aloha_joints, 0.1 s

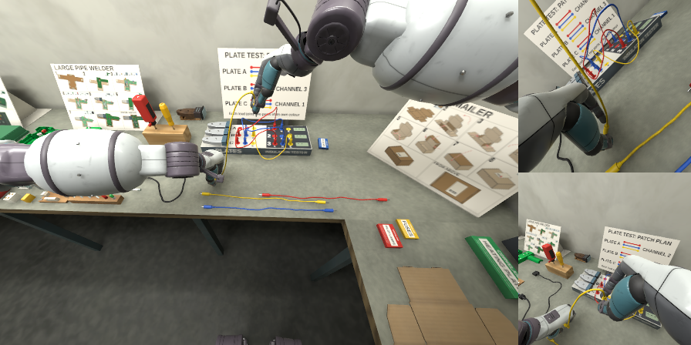R joints 120 44 -79 120 70 -66 82, 669 28 1100, -11 44 -89, 99 14 -5, 0, tips 21 46 153, 25 71 155, 9 55 79. L joints 109 59 -103 128 33 -67 72, 628 189 813, 4 11 -99, -98 20 -1, 14, tips 21 -34 153, 23 -82 155, 8 -54 93. Torso joints 407. Base. Camera 223 3 1352, 63 3 -78, 4 -100 0
[1.908, 1.030, -1.802, 2.242, 0.568, -1.163, 1.252, 0.12, 0.021, -0.034, 0.153, 0.023, -0.082, 0.155, 0.008, -0.054, 0.093, 2.093, 0.771, -1.377, 2.100, 1.227, -1.146, 1.426, 0.00, 0.021, 0.046, 0.153, 0.025, 0.071, 0.155, 0.009, 0.055, 0.079, 0.407, 0.000, 0.000, 0.000]

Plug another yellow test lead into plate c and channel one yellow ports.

[1.908, 1.031, -1.802, 2.241, 0.569, -1.161, 1.251, 0.12, 0.021, -0.033, 0.153, 0.022, -0.083, 0.155, 0.008, -0.054, 0.094, 2.093, 0.771, -1.377, 2.100, 1.227, -1.146, 1.425, 0.00, 0.023, 0.061, 0.148, 0.027, 0.056, 0.149, 0.009, 0.055, 0.079, 0.407, 0.000, 0.000, 0.000]
